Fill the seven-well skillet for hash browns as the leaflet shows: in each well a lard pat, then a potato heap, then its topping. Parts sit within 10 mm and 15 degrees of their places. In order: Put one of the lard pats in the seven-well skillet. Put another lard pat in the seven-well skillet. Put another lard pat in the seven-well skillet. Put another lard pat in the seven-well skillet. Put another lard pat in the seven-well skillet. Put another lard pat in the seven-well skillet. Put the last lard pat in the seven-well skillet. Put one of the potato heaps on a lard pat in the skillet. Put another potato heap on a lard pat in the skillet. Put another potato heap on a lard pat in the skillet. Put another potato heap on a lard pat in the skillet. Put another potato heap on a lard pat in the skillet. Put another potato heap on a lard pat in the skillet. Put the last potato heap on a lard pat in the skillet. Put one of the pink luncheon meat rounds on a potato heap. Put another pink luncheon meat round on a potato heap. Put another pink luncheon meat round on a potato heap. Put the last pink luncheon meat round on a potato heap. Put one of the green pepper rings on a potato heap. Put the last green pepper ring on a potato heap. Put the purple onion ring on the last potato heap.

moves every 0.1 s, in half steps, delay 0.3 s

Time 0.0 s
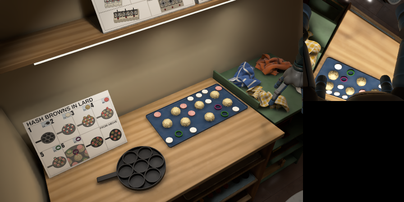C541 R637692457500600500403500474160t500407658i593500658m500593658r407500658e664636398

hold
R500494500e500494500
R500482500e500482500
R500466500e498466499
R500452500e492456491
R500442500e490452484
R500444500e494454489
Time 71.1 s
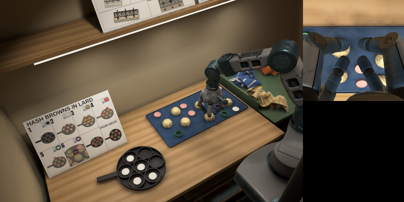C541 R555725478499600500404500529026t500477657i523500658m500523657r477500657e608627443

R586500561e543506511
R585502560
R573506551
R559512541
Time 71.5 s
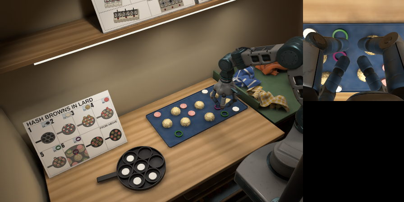C541 R574725490500600500404500529026t500477657i523500658m500523657r477500657e618626445

R541514530
R526512518
R511508509
hold
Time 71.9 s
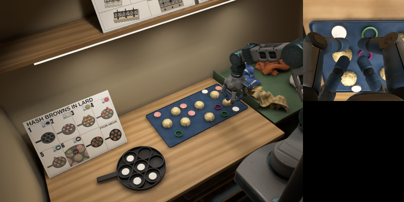C541 R589727501500600500404500529026t500477657i523500658m500523657r477500657e625627448

hold
hold
R511516502
R522536506
R523554508
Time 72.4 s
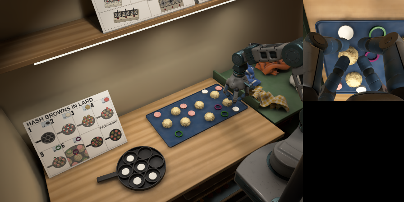C541 R591728502500600500404500529026t500477657i523500658m500523657r477500657e626628450

R518564504
R508560501
R503546500
R500530500e496518508
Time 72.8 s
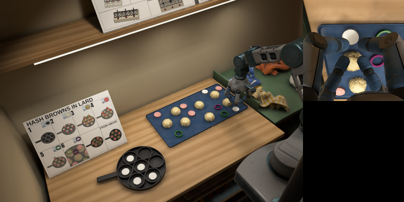C541 R594735503500600500404500529026t500477657i523500658m500523657r477500657e626630452

R500516500
R500506500
hold
hold
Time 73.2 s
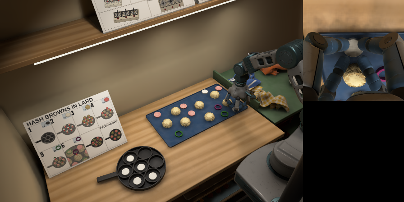C541 R596746504500600500404500529026t500477657i523500658m500523657r477500657e624634456

Rt500504500i495500500m500495500r505500500
hold
Rt500504500i495500500m500495500r505500500
Rt500504500i495500500m500495500r505500500
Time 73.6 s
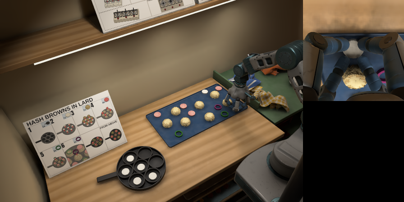C541 R596746504500600500404500529026t500477657i523500658m500523657r477500657e624635456

Rt500504500i495500500m500495500r505500500
Rt500502499i496500498m500496498r504500498
Rt500504497i492500495m500492495r508500495
hold
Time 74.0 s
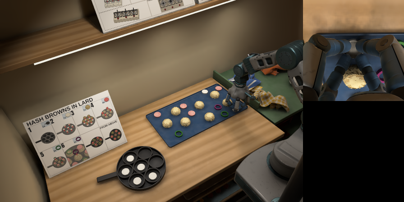C541 R596746504500600500404500529018t500481658i518500658m500518658r482500658e624635456

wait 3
R500492500
R499480498
R494462495
R483450487
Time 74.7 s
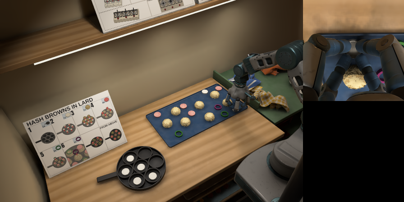C541 R596746504500600500404500529018t500481657i518500657m500518657r482500657e624635456

R456448470
R430458452
R415472440
R412486436
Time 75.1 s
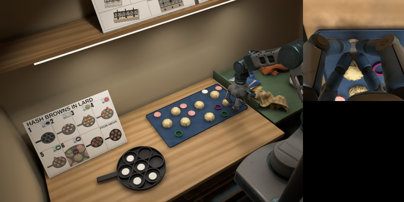C541 R594739502500600500404500529018t500481657i518500657m500518657r482500657e625631453

R412494436e460500479
R410498434e457504484
R410500434e453504487
R409500435e452508485
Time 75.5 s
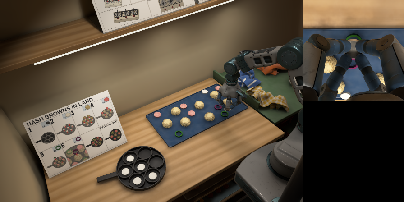C541 R577732491500600501404500529017t500481657i518500657m500518657r482500657e619627447

R412500436
R412500436
R410502437
R410500437
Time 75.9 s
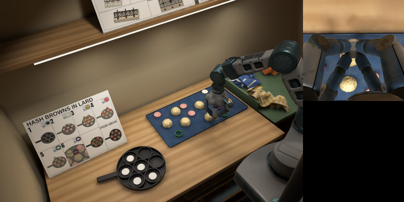C541 R558732476501600500404500529018t500481657i518500657m500518657r482500657e609629443

R410498434
R410500434
R412500436
R412500436e438524483
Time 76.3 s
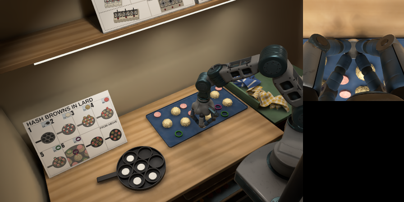C541 R539732463500600500404500529018t500481657i518500657m500518657r482500657e597630441

R410500437e433532482
R409500435
R409500435
R412500436
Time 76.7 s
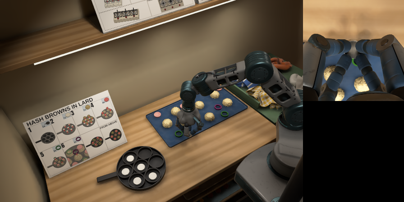C541 R519732448500600500404500529018t500481657i518500657m500518657r482500657e583635437

R412502436
R413504437
R426510445
R441514456e449532477
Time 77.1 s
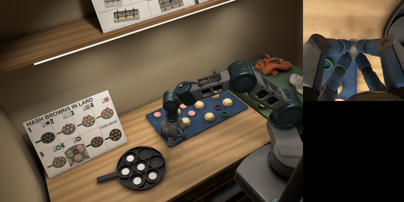C541 R500732434501600500404501529018t500481657i518500657m500518657r482500657e567641433

R459516470e464530484
R476514483
R490508493
hold
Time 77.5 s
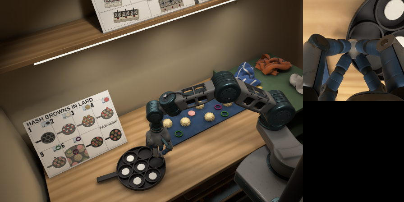C541 R484734423501600500404501529018t500481657i518500657m500518657r482500657e552647427

hold
hold
R497516500
R494530499
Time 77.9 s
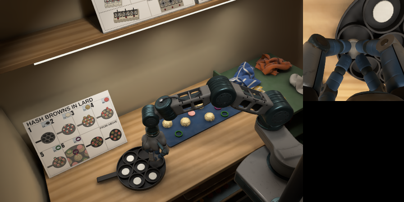C541 R480736420500600500404500529018t500481657i518500657m500518657r482500657e549650426

R496538498
R499536498
R500526500
R500516500
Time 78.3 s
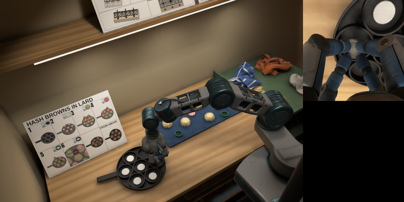C541 R479740420500600500404500529018t500481657i518500657m500518657r482500657e548652426

Rt500503499i494500498m500495498r505500498
Rt500500499i499500499m500499499r501500499
Rt500498500i502500500m500503500r497500500
Ri503500500
